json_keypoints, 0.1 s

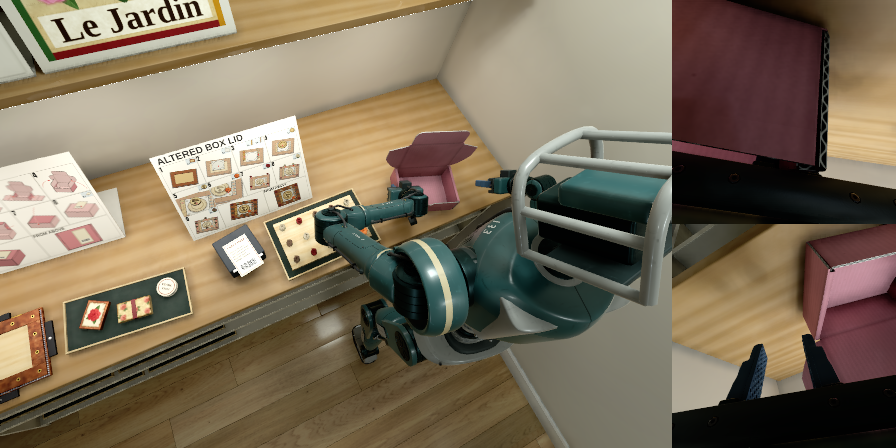R 377 -248 135, 58 11 -81, 1 99 14, 40. L 468 17 36, 68 -9 -72, 13 99 0, 9. Base. Camera -33 469 1063, 36 -18 -91, -25 -96 9
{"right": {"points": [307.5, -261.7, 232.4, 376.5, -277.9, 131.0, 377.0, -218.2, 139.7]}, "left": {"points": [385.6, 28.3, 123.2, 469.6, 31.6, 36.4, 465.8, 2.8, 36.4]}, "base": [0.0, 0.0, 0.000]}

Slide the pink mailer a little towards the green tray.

{"right": {"points": [307.5, -261.5, 231.7, 376.5, -277.8, 130.2, 376.9, -218.1, 138.9]}, "left": {"points": [394.8, 55.7, 123.0, 477.4, 47.2, 35.7, 473.2, 27.6, 35.9]}, "base": [-0.1, 0.0, 0.000]}
